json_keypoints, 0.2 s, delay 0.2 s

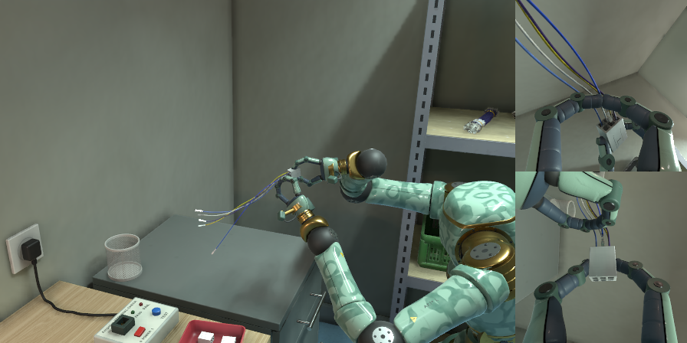R 497 21 310, 98 10 -17, 15 17 97, 14, tips 0 -11 96, 0 14 95. L 532 48 304, 64 -41 65, -55 34 76, 0, tips 0 5 85, 0 -3 85. Camera 379 1049 689, 19 -92 -34, -98 -20 1
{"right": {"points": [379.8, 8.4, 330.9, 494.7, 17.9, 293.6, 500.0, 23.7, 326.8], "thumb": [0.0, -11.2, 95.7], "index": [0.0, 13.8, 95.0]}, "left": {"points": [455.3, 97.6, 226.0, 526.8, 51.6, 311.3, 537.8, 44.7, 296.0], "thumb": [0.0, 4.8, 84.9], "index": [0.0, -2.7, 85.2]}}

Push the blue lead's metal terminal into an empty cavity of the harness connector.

{"right": {"points": [379.6, 8.5, 331.0, 495.7, 19.2, 300.6, 498.7, 22.6, 320.1], "thumb": [0.0, 19.8, 71.7], "index": [0.0, -26.1, 54.1]}, "left": {"points": [451.4, 94.6, 227.3, 522.9, 48.7, 312.6, 533.8, 41.8, 297.3], "thumb": [0.0, 1.8, 82.8], "index": [0.0, 2.3, 82.1]}}
